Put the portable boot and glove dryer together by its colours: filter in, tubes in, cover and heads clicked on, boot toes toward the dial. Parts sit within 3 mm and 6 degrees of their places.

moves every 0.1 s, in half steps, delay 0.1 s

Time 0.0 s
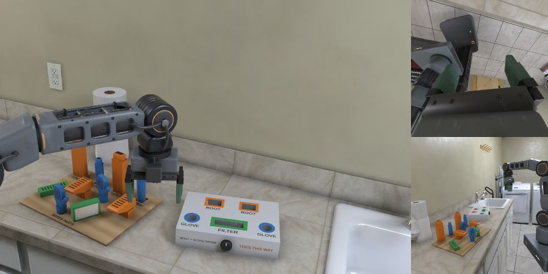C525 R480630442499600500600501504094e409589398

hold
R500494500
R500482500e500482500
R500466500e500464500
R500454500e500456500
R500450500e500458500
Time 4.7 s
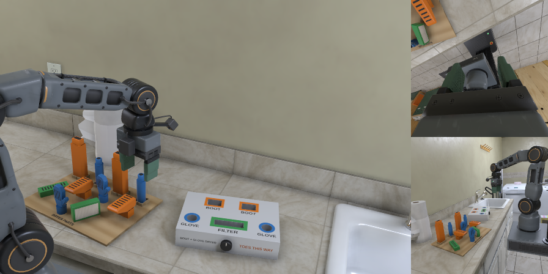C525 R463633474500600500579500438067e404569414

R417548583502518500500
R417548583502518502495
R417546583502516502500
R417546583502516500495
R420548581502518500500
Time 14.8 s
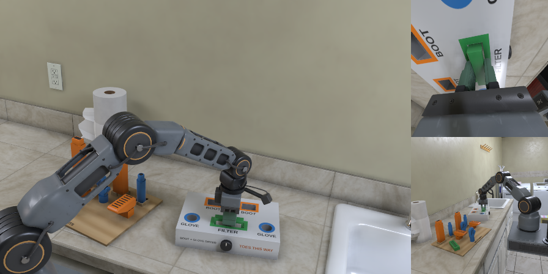C525 R530686498500600501485501401021e465600456

hold
hold
R500502500498500500517
hold
hold
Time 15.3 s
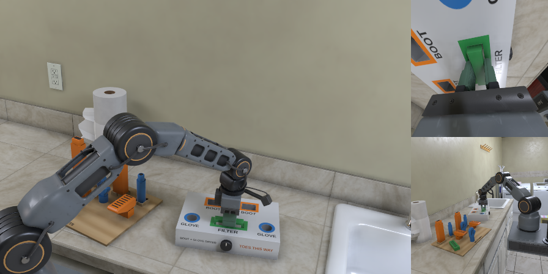C525 R530686498500600500485500401026e465601456

hold
hold
R500500500
R500498500
R498482502
R493462503500496500500
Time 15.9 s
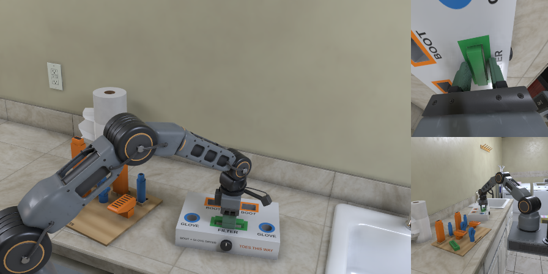C525 R530686498500600500485500401038e465600456

R473446513501486496500
R450442526501476494504
R425450537499466494500
R411462545500460492506
R404474549500456490500
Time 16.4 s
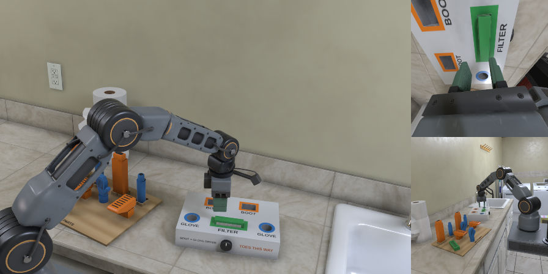C525 R517673505505600501506500400043e452588455

R399482552502452490500
R397486554504452493500
R397486552504452493504
R397484552504452491500
R399486554506452491500
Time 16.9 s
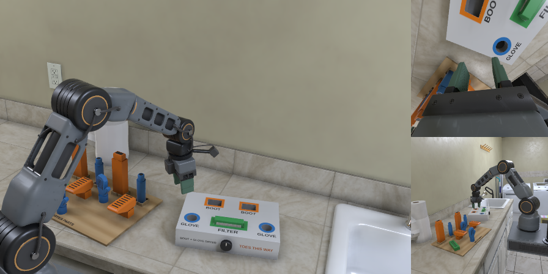C525 R486667520513599508553500415048e436580455

R399488554508452493500
R403490553507454495504
R410496549507458495500
R423504545505464495500
R448512532505474497500
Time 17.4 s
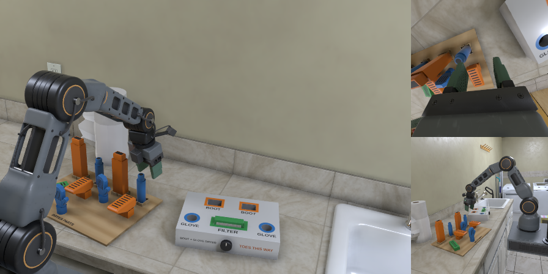C525 R463665533514597519581500441052e426577455

R473516521502486500500
R490512510
R499508506502498500500
R502506500
hold
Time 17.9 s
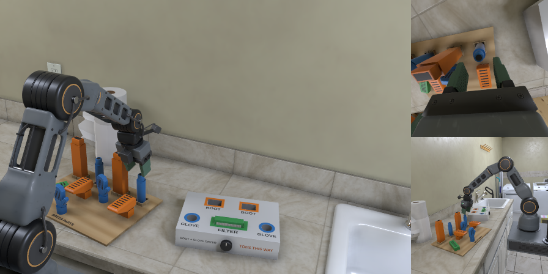C525 R457668537513597522586500449052e425578457

hold
hold
hold
R501514504
R503528507
R506540511
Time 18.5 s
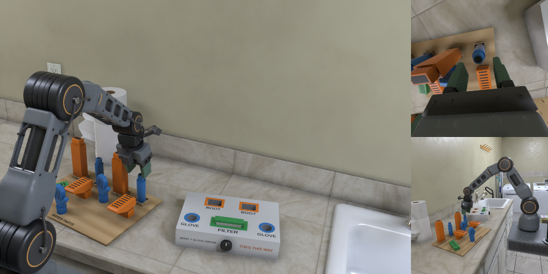C525 R458672538513597522586500449052e426579459

R508548512
R508552512
R506550511
R504542509
R505532507
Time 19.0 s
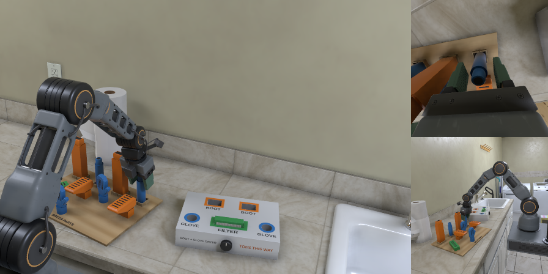C525 R460685541513597522586500449052e429585467

R504516503
hold
R498500500
R498500500500500502465
R500500500
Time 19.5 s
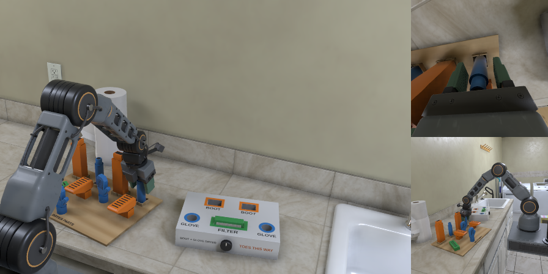C525 R460687541512597522586501449052e430586468

R502500500500500500500
hold
hold
hold
hold
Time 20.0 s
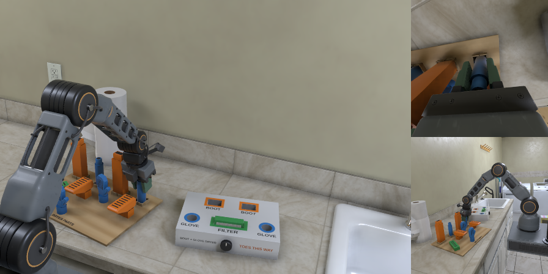C525 R460687541512597522586501449029e430586468

hold
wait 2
R500480500
R502456498
R511430494
R527416487500502500500
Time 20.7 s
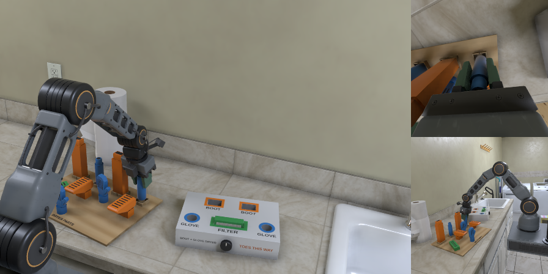C525 R462676541512597522586501449029e429583464

R556422475
R582440462500504500500
R599464456500504500500
R608482453498504500500
R613496450498506500500
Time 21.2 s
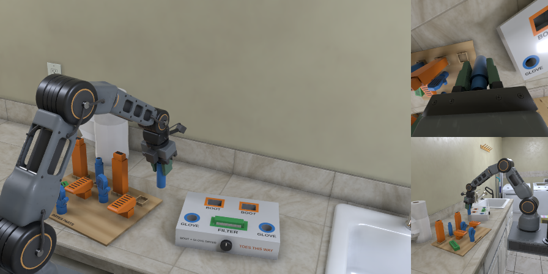C525 R486664530513597521584501446029e435580456

R615500449
R613500448500504498500
R613498448500506498500
R613500450
R613500450498504500500
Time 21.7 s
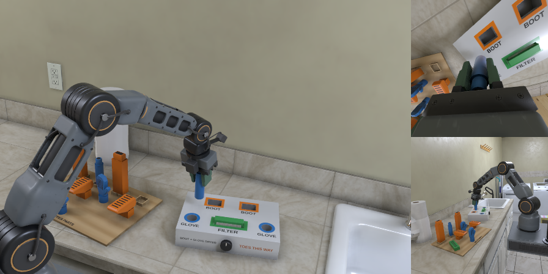C525 R514664517514597521582501443029e448585454

R613500448498506500500
R611500448500506498500
R609500449500504498500
R606502453500504498500
R599510456500504500500
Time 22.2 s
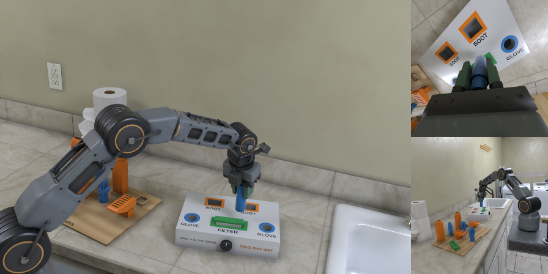C525 R544664503515597521580501440029e465597452

R588516461500504500500
R561518474
R532518486500502498500
R511514496
R502510498
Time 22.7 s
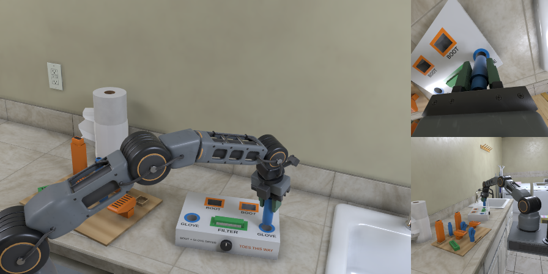C525 R558669497515597520579501438029e475610451

hold
R500502500
hold
hold
hold
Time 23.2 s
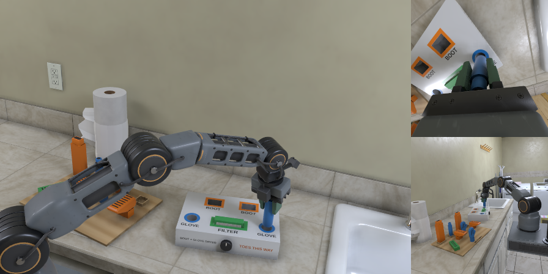C525 R558670497516597520579500438029e475610451

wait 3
R500502502
R500506502
R500506502502500498500
R500506502
R500506500
R500508500
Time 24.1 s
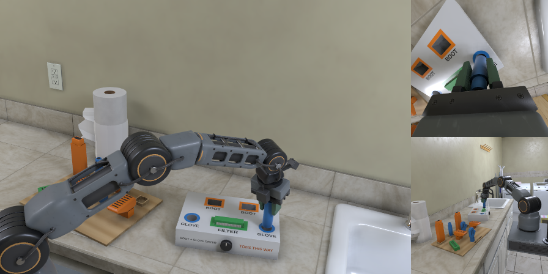C525 R558672497516596521578501438029e475610451

R500508500
R500508500
R500508500
R500508500
R500508500
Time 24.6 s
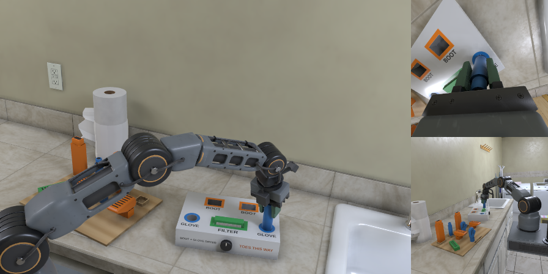C525 R558674497516596521578501438029e475610451

R500510500
R500510500
R500510500
R500510500
R500512500
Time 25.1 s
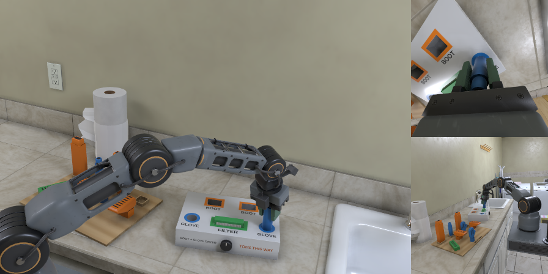C525 R559676497516596521578501438029e475611451

R500510500
R500510500
R500510500
R500510500
R498510500
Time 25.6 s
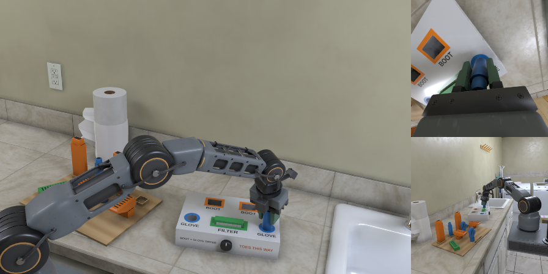C525 R559679497516596521578501438029e476612451

R498508500
hold
hold
R500500500500500500517
hold
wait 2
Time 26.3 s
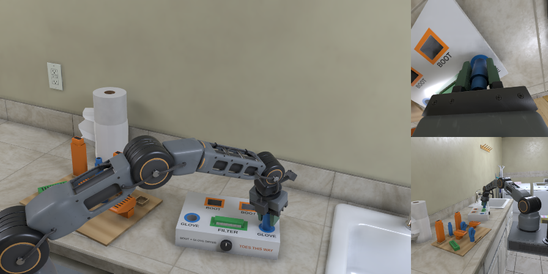C525 R558680497516596521578500438033e476612451

hold
hold
R498490498
R495472493
R490446488
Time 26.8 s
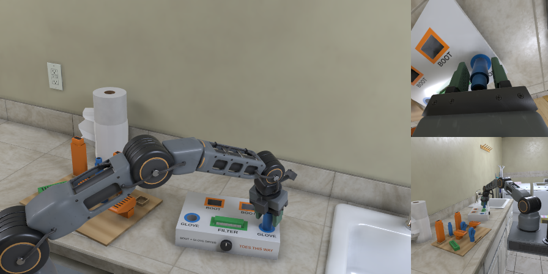C525 R558676496516596521578500438046e475610451

R483424484
R463422492502500500503
R430438512502498498500
R404460531503496496504
R393474541505496497500
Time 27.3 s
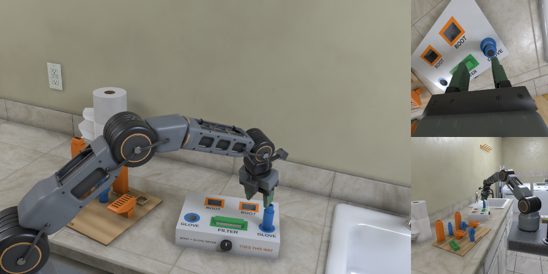C525 R541660499518595524580500439050e462592448

R391484544507496497500
R388488546505496497500
R386490546505496497504
R388490546505496497500
R388490546505496497500
